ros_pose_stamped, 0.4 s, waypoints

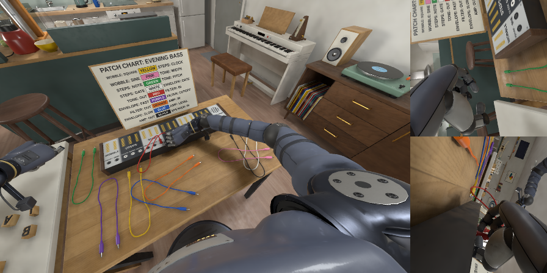R 585 -8 64, 60 70 -38, -75 66 3, 1, tips 16 35 106, 18 57 108, 7 45 63, -10 43 55, -22 42 50. L 562 402 171, 56 44 -71, -63 78 -1, 10, tips 18 -29 106, 18 -65 107, 6 -43 74, -10 -40 66, -22 -39 60. Base. Camera 120 -29 605, 58 -24 -78, -38 -93 0
right_pose: {position: {x: 0.5848, y: -0.0080, z: 0.0637}, orientation: {x: -0.333, y: 0.760, z: 0.242, w: 0.504}}
right_gripper: {position: 0.0009}
right_thumb: {thumb_x: 0.0162, thumb_y: 0.0350, thumb_z: 0.1055}
right_index: {index_x: 0.0185, index_y: 0.0568, index_z: 0.1079}
right_middle: {middle_x: 0.0067, middle_y: 0.0451, middle_z: 0.0627}
right_ring: {ring_x: -0.0100, ring_y: 0.0430, ring_z: 0.0554}
right_little: {little_x: -0.0219, little_y: 0.0420, little_z: 0.0503}
left_pose: {position: {x: 0.5619, y: 0.4025, z: 0.1711}, orientation: {x: -0.307, y: 0.871, z: 0.125, w: 0.363}}
left_gripper: {position: 0.0104}
left_thumb: {thumb_x: 0.0178, thumb_y: -0.0289, thumb_z: 0.1064}
left_index: {index_x: 0.0179, index_y: -0.0652, index_z: 0.1074}
left_middle: {middle_x: 0.0062, middle_y: -0.0434, middle_z: 0.0740}
left_ring: {ring_x: -0.0099, ring_y: -0.0403, ring_z: 0.0662}
left_little: {little_x: -0.0217, little_y: -0.0394, little_z: 0.0597}
base: {forward: 0.0000, left: 0.0000, turn_left: 0.000}

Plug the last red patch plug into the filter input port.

right_pose: {position: {x: 0.5747, y: -0.0203, z: 0.0672}, orientation: {x: -0.333, y: 0.759, z: 0.243, w: 0.504}}
right_gripper: {position: 0.0108}
right_thumb: {thumb_x: 0.0161, thumb_y: 0.0273, thumb_z: 0.1068}
right_index: {index_x: 0.0175, index_y: 0.0655, index_z: 0.1078}
right_middle: {middle_x: 0.0067, middle_y: 0.0441, middle_z: 0.0677}
right_ring: {ring_x: -0.0100, ring_y: 0.0410, ring_z: 0.0594}
right_little: {little_x: -0.0219, little_y: 0.0400, little_z: 0.0543}
left_pose: {position: {x: 0.5774, y: 0.3957, z: 0.1560}, orientation: {x: -0.505, y: 0.819, z: 0.141, w: 0.235}}
left_gripper: {position: 0.0105}
left_thumb: {thumb_x: 0.0179, thumb_y: -0.0289, thumb_z: 0.1064}
left_index: {index_x: 0.0178, index_y: -0.0652, index_z: 0.1073}
left_middle: {middle_x: 0.0061, middle_y: -0.0433, middle_z: 0.0746}
left_ring: {ring_x: -0.0100, ring_y: -0.0402, ring_z: 0.0666}
left_little: {little_x: -0.0213, little_y: -0.0397, little_z: 0.0598}
base: {forward: -0.0001, left: 0.0000, turn_left: 0.000}
